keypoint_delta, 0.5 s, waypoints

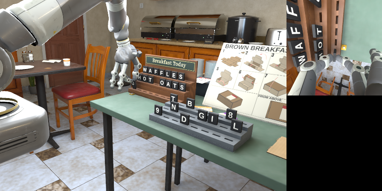R -52 259 1150, 22 95 21, -69 30 -66, 5, tips 0 -15 176, 30 111 167, 0 14 178, -30 111 168. Base. Camera 340, 0 29 96, 100 -1 0

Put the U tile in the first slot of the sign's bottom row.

R499508500501499501509497508t500504499i500500500m500495497r500500500
